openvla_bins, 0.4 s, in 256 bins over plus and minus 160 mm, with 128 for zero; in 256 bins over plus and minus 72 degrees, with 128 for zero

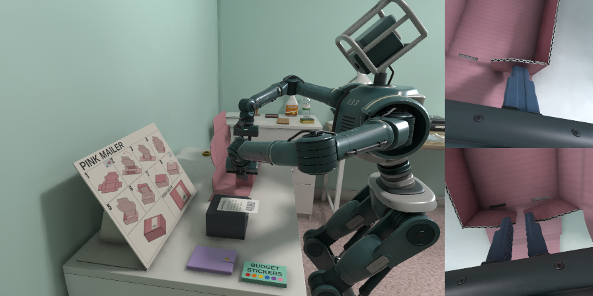R 106 14 1303, -2 98 22, -98 -6 19, 18. L 85 110 1071, 15 51 85, 98 5 -21, 0. Base. Camera 483, -1 -95 -30

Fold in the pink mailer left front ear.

128 128 128 128 128 128 42 139 119 155 128 128 128 0 128 128 128
